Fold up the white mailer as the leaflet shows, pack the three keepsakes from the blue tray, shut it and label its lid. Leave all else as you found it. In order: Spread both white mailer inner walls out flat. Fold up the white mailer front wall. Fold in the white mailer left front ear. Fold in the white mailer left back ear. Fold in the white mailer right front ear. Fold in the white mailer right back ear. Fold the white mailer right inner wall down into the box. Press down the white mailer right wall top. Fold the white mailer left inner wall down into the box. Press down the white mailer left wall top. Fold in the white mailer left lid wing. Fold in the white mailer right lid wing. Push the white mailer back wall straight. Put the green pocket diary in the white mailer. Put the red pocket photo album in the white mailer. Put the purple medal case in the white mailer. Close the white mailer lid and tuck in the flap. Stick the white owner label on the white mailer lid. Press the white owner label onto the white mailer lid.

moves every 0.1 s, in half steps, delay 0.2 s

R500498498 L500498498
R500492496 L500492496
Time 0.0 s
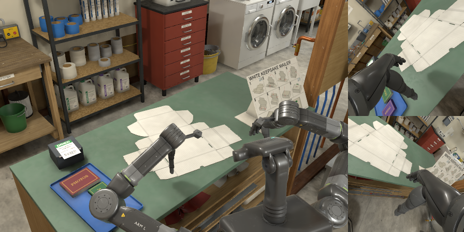C533 R590705521500600500464500593096t515488623i521606624m504606625r487607622l472604602e672688495 L495715499500600500536500407096t515512623i521394624m504394625r487393622l472396602e451702430

R502480494e494498506 L502478496e506498504
R502462494502500500500e492488504 L502460494502500500500e512488504
R502446494e490476502 L502446494e516476502
R502438494502500500500e488466500 L500440494e518468503
R500440496e490462498 L500440498e518464501
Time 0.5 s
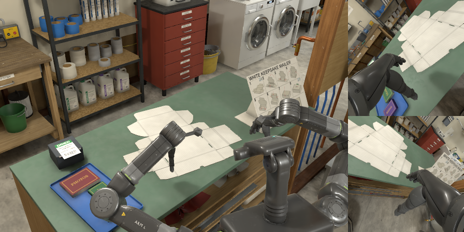C533 R590702520500600500464500593096t515488623i521606624m504606625r487607622l472604602e671687496 L496711499500600500536500407096t515512623i521394624m504394625r487393622l472396602e452701431

R500446500e492460494 L500446500e516462498
R498452500e494460494 L500452500e514462496
R498452500e496462494 L500454498e512464496
R500456498e496464494 L500456498e512466496
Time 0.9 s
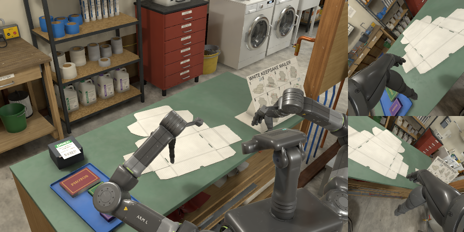C533 R591691520500600501464499593096t515488623i521606624m504606625r487607622l472604602e670679495 L496700498500600501536500407096t515512623i521394624m504394625r487393622l472396602e455694430

R500456498e498464494 L500456498e512466496
R500458498e498462494 L500458498e512466494
R500454500e496458494 L500454500e512464496
R500456500e496460494 L500456500e512466496
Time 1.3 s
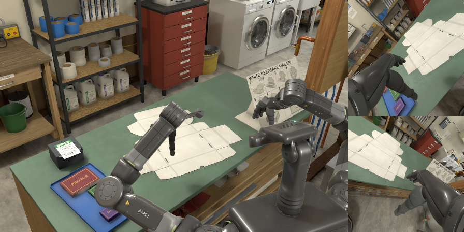C533 R590682520500600501464499593096t515488623i521606624m504606625r487607622l472604602e669672494 L496692499500600500536500407096t515512623i521394624m504394625r487393622l472396602e457687430

R498456500e496460496 L500456500e514468500
R498460500e496462496 L498462500e512472498
R498472500498500500500e498472496 L498472500e512482500
R500486500e498490500 Le510498504
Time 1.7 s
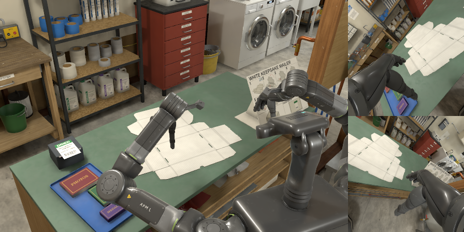C533 R590674521500600501464499593096t515488623i521606624m504606625r487607622l472604602e668664493 L496683499500600500536500407096t515512623i521394624m504394625r487393622l472396602e460681429

R500496500 L500496500
L502502498498500500500
L500496498
hold
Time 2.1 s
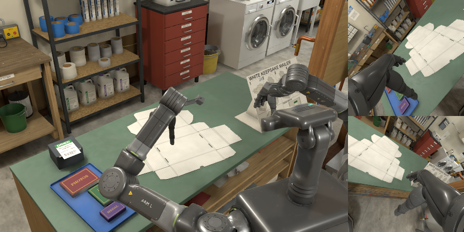C533 R590671521500600500464500593096t515488623i521606624m504606625r487607622l472604602e668661492 L495681499500600500536500407096t515512623i521394624m504394625r487393622l472396602e461679429

hold
hold
R498502496498500502500
R492510494494498504500
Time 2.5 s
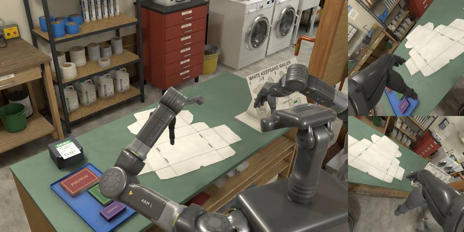C533 R590671521500600500464500593096t515488623i521606624m504606625r487607622l472604602e668661492 L495681499500600500536499407096t515512623i521394624m504394625r487393622l472396602e462679430

R486522490488496506500
R480532487482494507500e500512502
R475542481474494511500e506516500
R469550477467494517500e508518498
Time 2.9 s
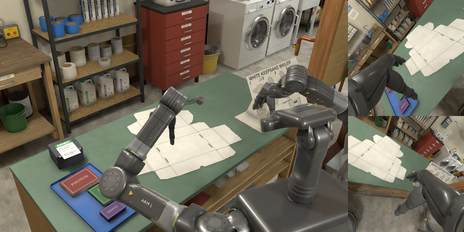C533 R589673520498600496463503593096t515488623i521606624m504606625r487607622l472604602e668663493 L495681499500600500536499407096t515512623i521394624m504394625r487393622l472396602e462679430

R463558469461494521500e510526498
R459558465455496525500e508526498
R455556459449500529500e508530498
R449548455443506534500e506532498
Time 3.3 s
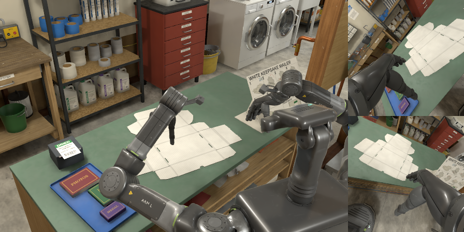C533 R582683516489596476458517589096t515488623i521606624m504606625r487607622l472604602e669666492 L495680499500600500536500407096t515512623i521394624m504394625r487393622l472396602e462679430

R445536450435512538500e510538496
R443518452429518542500e508538496
R441500460421526544500e510536494
R439476474415534546500e510534494
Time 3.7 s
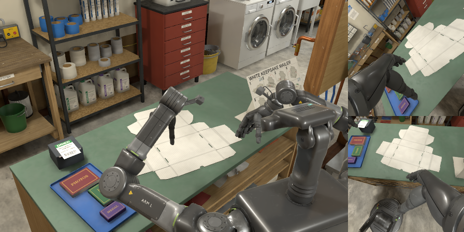C533 R572692506469577444454539580096t515488623i521606624m504606625r487607622l472604602e670672492 L495680499500600500536499407096t515512623i521394624m504394625r487393622l472396602e462679430

R440450490407542547500e508530494
R444426508399550547500e506530494
R451404531389554545500e502526496
R462390553381552545500e500522498
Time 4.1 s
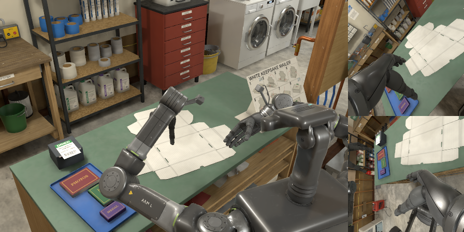C533 R560687500439526425453564560096t515488623i521606624m504606625r487607622l472604602e672679491 L495681499500600500536499407096t515512623i521394624m504394625r487393622l472396602e462679430

R476384577369550544500e496520500
R491384598361546546500e496518500
R507396612351540546500
R520416623345532547500
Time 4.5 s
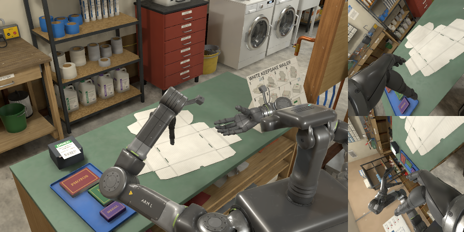C533 R551665511421455459445581519096t515488623i521606624m504606625r487607622l472604602e672683491 L495681499500600500536499407096t515512623i521394624m504394625r487393622l472396602e462679430

R532444625340524551500
R538474621340518553500
R541506611336514553500
R539532597336510555500
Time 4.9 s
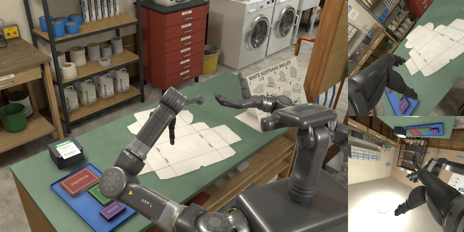C533 R555648537439431540421549464096t515488623i521606624m504606625r487607622l472604602e671686491 L495680499500600500536499407096t515512623i521394624m504394625r487393622l472396602e462679430

R532558575340508557500
R524578553344508555500
R519590531346510554500e490516502
R516598510350514550500e492510502
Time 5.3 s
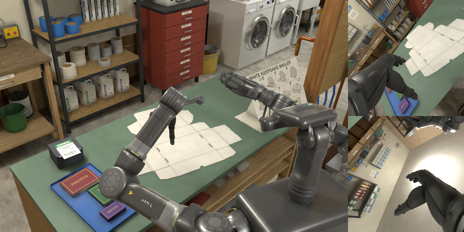C533 R563655559461490591414469460096t515488623i521606624m504606625r487607622l472604602e669689491 L495680499500600500536500407096t515512623i521394624m504394625r487393622l472396602e462679430

R510604492359520542500e490512502
R511604478371524530500
R515598472387528517500
R521594471404530505500
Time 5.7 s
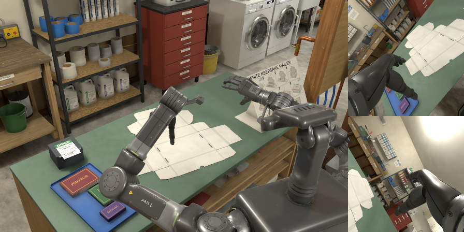C533 R566677562459561567432430522096t515488623i521606624m504606625r487607622l472604602e668692491 L495680499500600500536499407096t515512623i521394624m504394625r487393622l472396602e462679430

R527586473420534494500
R535578475436534484500
R541570479449534478500
R544562485461534475500
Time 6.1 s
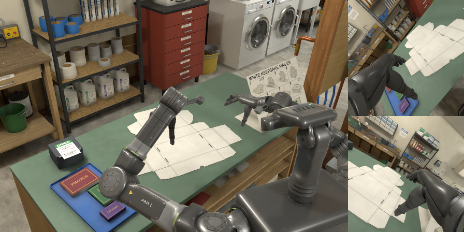C533 R570697555462590523446459574096t515488623i521606624m504606625r487607622l472604602e666693492 L495680499500600500536499407096t515512623i521394624m504394625r487393622l472396602e462679429

R548554487469534473500
R548544489477530473500
R546536491481528475500
R542528493485526476500
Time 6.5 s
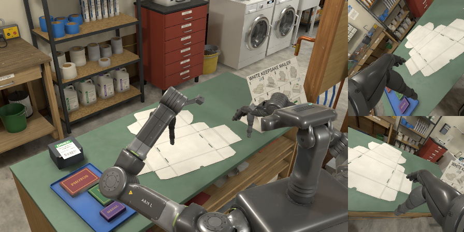C533 R579710551479598501462490592096t515488623i521606624m504606625r487607622l472604602e664692493 L495680499500600500536499407096t515512623i521394624m504394625r487393622l472396602e462679429

R538522495489522478500
R532516495493518482500e492502504
R526510495494516486500e492504504
R520506495496512490500
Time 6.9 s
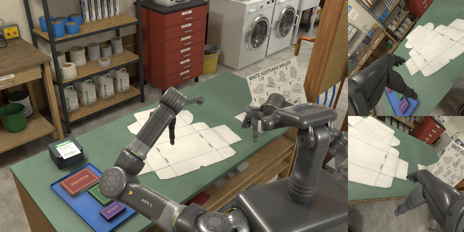C533 R588717550494600493479506598096t515488623i521606624m504606625r487607622l472604602e663691494 L495680499500600500536500407096t515512623i521394624m504394625r487393622l472396602e462679429

R514502496498508492500
hold
hold
hold
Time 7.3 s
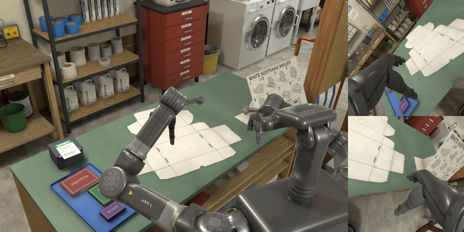C533 R592719549501599490488510599096t515488623i521606624m504606625r487607622l472604602e662692494 L495680499500600500536499407096t515512623i521394624m504394625r487393622l472396602e462679430

hold
hold
R500496496
R500494496
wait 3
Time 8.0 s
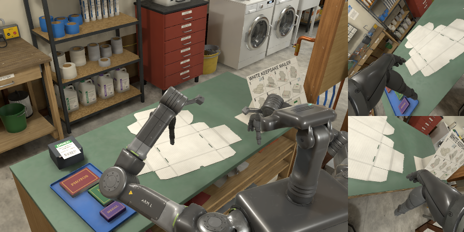C533 R592719549501599490488510599096t515488623i521606624m504606625r487607622l472604602e662692494 L495680499500600500536499407096t515512623i521394624m504394625r487393622l472396602e462679430

B500499501
B504494506
B510485516
B518473528
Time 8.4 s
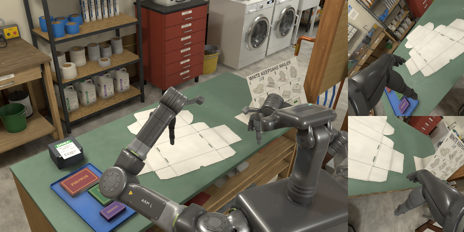C533 R592719549501599490488510599096t515488623i521606624m504606625r487607622l472604602e662691494 L495680499500600500537500407096t515512623i521394624m504394625r487393622l472396602e462679430

B526462538
B532454546
B536449552
B538446556
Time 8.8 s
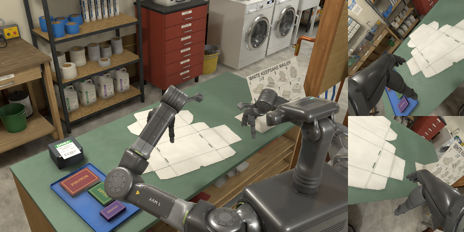C533 R587718561502600490480510597096t515488623i521606624m504606625r487607622l472604602e662691509 L495680503501600500544500410096t515512623i521394624m504394625r487393622l472396602e466679431

B538446556
B535449553
B532454549
R500496494500500500500 B527461541
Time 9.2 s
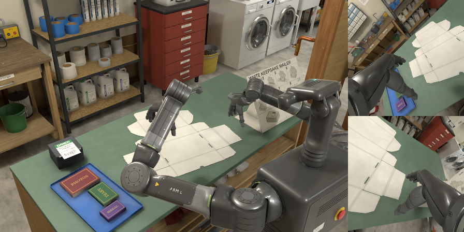C533 R575719584504599490465510593096t515488623i521606624m504606625r487607622l472604602e657691542 L493681512500600500558499418096t515512623i521394624m504394625r487393622l472396602e476679435

B521470530
R498494492 B513480519
hold
hold
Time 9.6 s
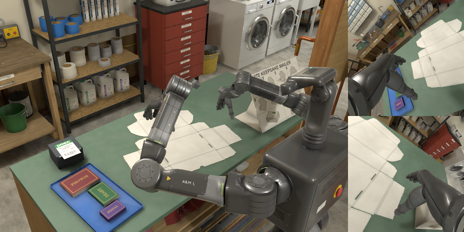C533 R565719597505599490455511589096t515488623i521606624m504606625r487607622l472604602e650691568 L491680517500600500566499425096t515512623i521394624m504394625r487393622l472396602e483679439

L500496490
hold
hold
hold
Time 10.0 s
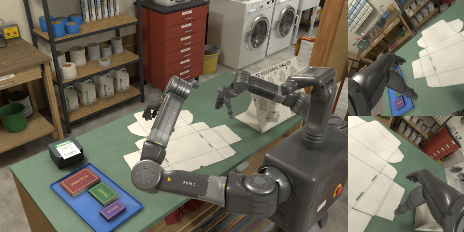C533 R564718596505599491454510588096t515488623i521606624m504606625r487607622l472604602e649691570 L491680515501600500567500426096t515512623i521394624m504394625r487393622l472396602e484679439

hold
hold
hold
hold
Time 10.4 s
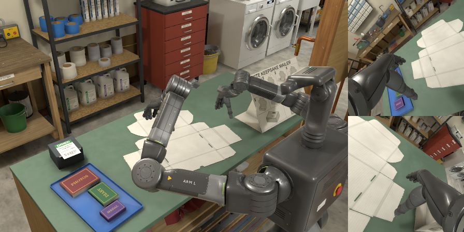C533 R564719598505599490454511588096t515488623i521606624m504606625r487607622l472604602e649691570 L491681517501600500567499425096t515512623i521394624m504394625r487393622l472396602e484679440

hold
hold
Rt500496499i500505498m500502499r500501500
Rt500488495i500514493m500509495r500506497l500502499
Rt499482489i500520487m500517489r500512493l499509494
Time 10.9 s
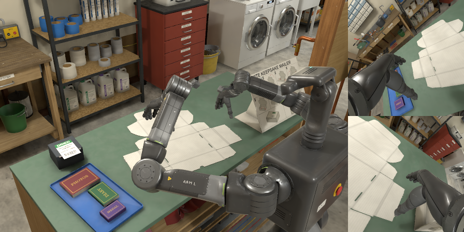C533 R564719597505599491454511588096t515488623i521606624m504606625r487607622l472604602e649691570 L491680517500600500567500426096t515512623i521394624m504394625r487393622l472396602e484679440

Rt499481486i500518486m500518487r500519486l499513490
Rt500487489i500512490m500511491r500514489l498517484
Rt499494494i500506494m500508493
Rt498498497i500502497m500505496r500506495
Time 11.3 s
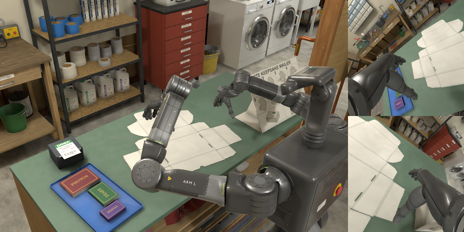C533 R564719597505599491454511588096t515473616i521621616m504619618r487616617l471610599e649691570 L491680517501600500567499426096t515512623i521394624m504394625r487393622l472396602e484679440

Rl499503496
R500500498t502503502i500493505m500496503r500497503l501496504 L498502500
R500506498t502508508i500488510m500490509r500489509l502491509 L490518510500502500500e498500494
R498514500t502512509i500489509m500488509r500488510l502488511 L475540523498506498500e496502488
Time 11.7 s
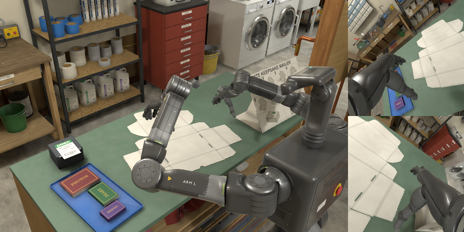C533 R564719597505599491454510588096t513464607i521629607m504630608r487630605l470624585e649691570 L491680517500600500567499426096t515512623i521394624m504394625r487393622l472396602e484679440

R494524502t501511508i500488509m500488509r500488509l501488509 L459566539496510498500e498516490
R492530502500498500500t500508505i500487508m500488508r500487508l500492506 L447586550496514496500e504532502
R492534502i500491505m500489507r500493504l499497502 L440598558496514498500e508542512
R494536504t500503502i500493503m500494503r500494503 L440602560496514498500e513546522
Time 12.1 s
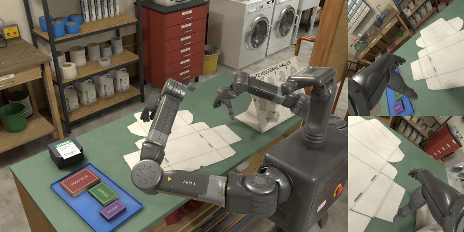C533 R564721598505599491454510588096t515475616i521617618m504618618r487617616l473608600e649693570 L487687521501600498564498423096t515512623i521394624m504394625r487393622l472396602e483680438

R494536504t500504502m500496501 L442600558496514498500e517546533
R494534504t500507503i500499500m500499500 L442598558496514498500
R496536504t500508502i500494502m500496501 L442600558496516498500
R496534506t500501501i500500501m500499501 L444602558498514498500
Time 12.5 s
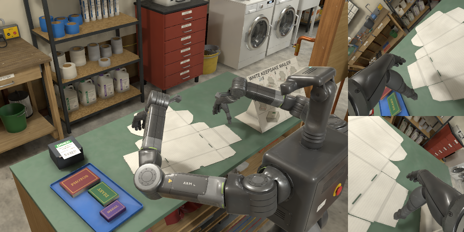C533 R562728599505599490453511588096t515481620i521606624m504607625r487608621l472603603e648695569 L476706532503600495557494418096t515512623i521394624m504394625r487393622l472396602e486688442

R496536506t500503501 L448608555498512498500
R496534506t500501501 L459606547498508500500
R498526506t500501501 L473590531500506500500
R500518504 L487566518
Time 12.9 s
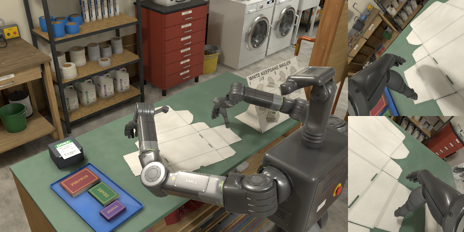C533 R561736600505599490453511588096t515486622i521605624m504606625r487607622l472603603e648698569 L465726543505600491549490413096t515512623i521394624m504394625r487393622l472396602e491693451

L496534506
R500500496
hold
hold
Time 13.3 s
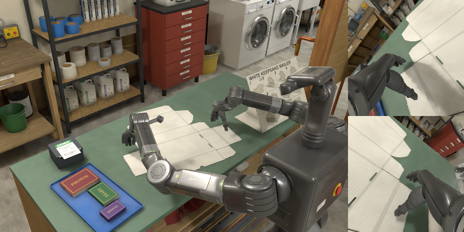C533 R561740601505599490453511588096t515487623i521605624m504606626r487607622l472603603e648700568 L461740548505599491546489412096t515512623i521394624m504394625r487393622l472396602e495697457

hold
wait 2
L502496496
hold
hold
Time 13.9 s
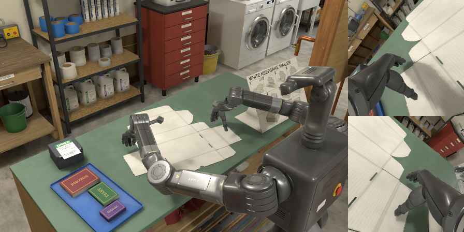C533 R561740601505599490453511588096t515487623i521605624m504606626r487607622l472603603e648700568 L461740548505599491546490412096t515512623i521394624m504394625r487393622l472396602e495697457

hold
R500510500 L500510498
R500524500 L502524500
R502532498 L502530500
R502526498 L502524500
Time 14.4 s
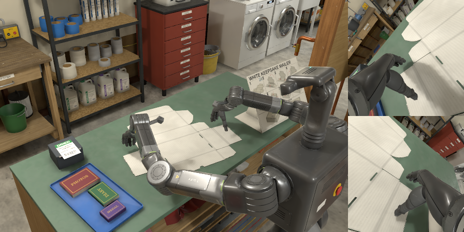C533 R561740601505599491453511588096t515487623i521605624m504606626r487607622l472603603e648700568 L461740548505599491546490412096t515512623i521394624m504394625r487393622l472396602e495697457

R500518498 L500518498
R500512498 L500514496
L500508496
R502506496m500501500
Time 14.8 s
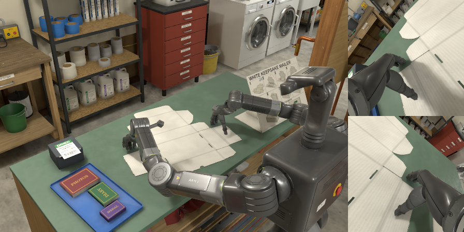C533 R561746601505599490453511588096t515487623i521605624m504606626r487607622l472603603e648703567 L461745549505599491546490412096t515512623i521394624m504394625r487393622l472396602e496700457

hold
hold
R506504488 L506500490
R511502478 L511500480
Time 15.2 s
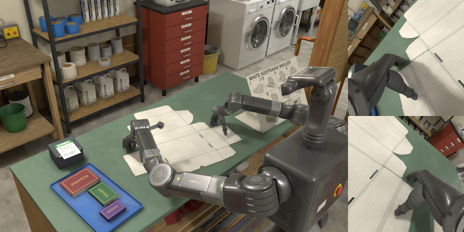C533 R561746601504600492453509588096t515487623i521605624m504606625r487607622l472603603e648703567 L461746548504600492546491412096t515512623i521394624m504394625r487393622l472396602e496700457

R515502470498500498500m501500500 L515500472
R517502468m501497501 L515500468e485506466
R517502468498498498500m501496501 L519500461498498500500m500502501
R515502470498494498500m500495501 L523500455498496500500m500503501
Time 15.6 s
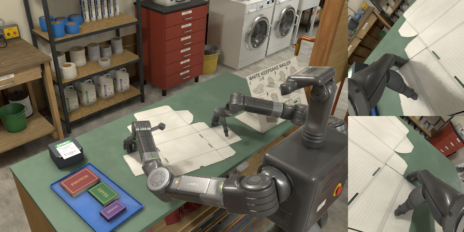C533 R562746599504600492453509588096t515487623i521605624m504610624r487607622l472603603e650703567 L463746546504600492546491412096t515512623i521394624m504392625r487393622l472396602e494702453

R517502466498492498500 L532500447498494498500
R519502465498492498500m500495501 L536500439498492498500
R519502461498492498500e524494499 L538500435498490498500m500503501
R519502461498492498500m500495501 L540500433498490498500m500504501
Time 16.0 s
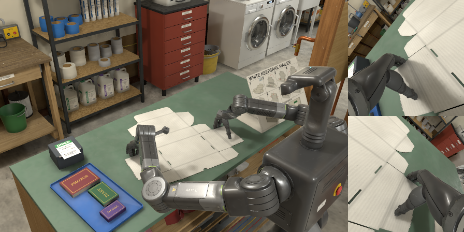C533 R565746593505600492450509586096t515488623i521606624m504608625r487607622l472603603e653703566 L468746537504600492549491413096t515512623i521394624m504392625r487393622l472396602e491704444

R519502459496490500500 L538500433498492498500
R519502459496490500500m500496501 L538500433498492498500
R521502461498490498500 L538500435498492498500m500503500
R519502461498492498500 L540500435498490498500
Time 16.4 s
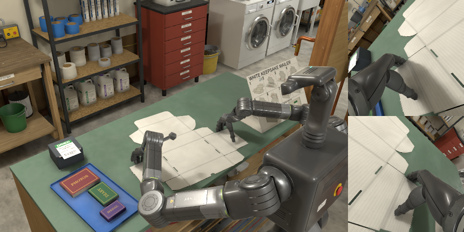C533 R568746587505600493447509584096t515488623i521606624m504607625r487607622l472603603e658703566 L474746527505600492554491416096t515512623i521394624m504393626r487393622l472396602e489707432

R519502463498492498500 L538502435498492500500
R519502461498492498500 L538500435498492500500
R521502461498490498500m500497501 L538500435498492498500e496496444
R521502461498490498500 L538500433498490498500e498492444
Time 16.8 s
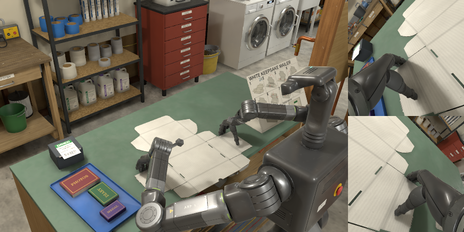C533 R571746580506600493441509580096t515488623i521606624m504606625r487607622l472603603e662703565 L482746513505600492559491420096t515512623i521394624m504394625r487393622l472396602e488708420

R519502461496490498500 L538500435498490498500
R519502461498492498500 L538500435498490498500
R521502461498492498500 L538500435500492498500
R521502461498492498500 L538500437500492500500m500502501
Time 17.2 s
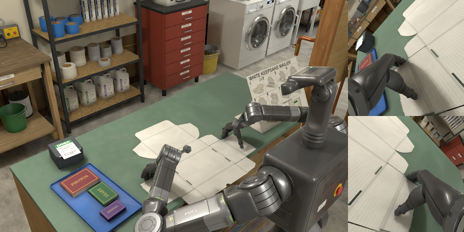C533 R575746573506600493437509577096t515488623i521606624m504606625r487607622l472603603e666702564 L489746501506600492564490423096t515512623i521394624m504394625r487393622l472396602e487708409

R517502466498492498500 L532500447498494500500
R513500476498494498500 L521500463498494498500
R504492490m500497501 L508490484
R498480502 L498480498
